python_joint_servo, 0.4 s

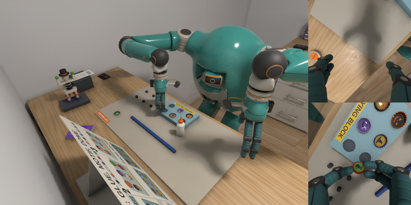R joints 110 52 -67 115 96 -95 45, 429 -63 46, 0 0 -100, 74 67 0, 22, tips 0 -22 129, 12 16 131, -12 16 130. L joints 125 98 -81 117 -69 94 -97, 427 318 131, 0 0 -100, -82 -57 0, 126, tips 0 73 146, 12 -71 147, -12 -71 147. Torso joints 382. Base. Camera 880 442 557, -51 -63 -59, -75 66 -5
right.servo_j([1.928, 0.911, -1.164, 2.001, 1.667, -1.652, 0.786])
right.gripper.move(0.022)
right.move_thumb(0.000, -0.022, 0.129)
right.move_index(0.012, 0.016, 0.131)
right.move_middle(-0.012, 0.016, 0.130)
left.servo_j([2.180, 1.705, -1.416, 2.046, -1.209, 1.645, -1.699])
left.gripper.move(0.126)
left.move_thumb(0.000, 0.073, 0.146)
left.move_index(0.012, -0.071, 0.147)
left.move_middle(-0.012, -0.071, 0.147)
torso.move(0.382)
base.move(0.000, 0.000, 0.000)

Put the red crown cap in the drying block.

right.servo_j([1.942, 0.858, -1.156, 2.124, 1.688, -1.650, 0.965])
right.gripper.move(0.007)
right.move_thumb(0.000, -0.019, 0.128)
right.move_index(0.012, 0.014, 0.130)
right.move_middle(-0.012, 0.014, 0.130)
